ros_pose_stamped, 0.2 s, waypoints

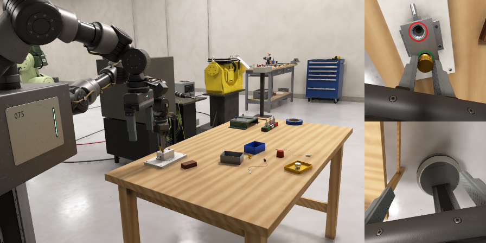R 452 70 316, 0 0 -100, 0 -100 0, 110. L 300 608 87, 0 0 -100, 67 -74 0, 25. Base. Camera 837 -740 553, -29 93 -23, 96 29 -4
right_pose: {position: {x: 0.4516, y: 0.0699, z: 0.3159}, orientation: {x: 1.000, y: 0.000, z: 0.000, w: 0.000}}
right_gripper: {position: 0.1100}
left_pose: {position: {x: 0.2996, y: 0.6083, z: 0.0868}, orientation: {x: 0.933, y: 0.361, z: 0.000, w: 0.001}}
left_gripper: {position: 0.0247}
base: {forward: 0.0000, left: 0.0000, turn_left: 0.000}

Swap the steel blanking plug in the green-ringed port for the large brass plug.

right_pose: {position: {x: 0.4514, y: 0.0700, z: 0.3161}, orientation: {x: 1.000, y: 0.000, z: 0.000, w: 0.000}}
left_pose: {position: {x: 0.2995, y: 0.6072, z: 0.0807}, orientation: {x: 0.931, y: 0.366, z: 0.000, w: 0.002}}
left_gripper: {position: 0.0000}
base: {forward: -0.0001, left: 0.0000, turn_left: 0.000}
